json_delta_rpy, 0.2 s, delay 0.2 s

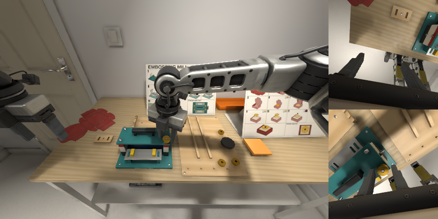R 382 -9 121, 1 0 -100, -44 -90 -1, 38. L 328 335 191, 0 0 -100, 1 -100 0, 87. Base. Head 0 37. Camera 127 0 437, 80 0 -61, 0 -100 0

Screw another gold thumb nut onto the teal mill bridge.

{}
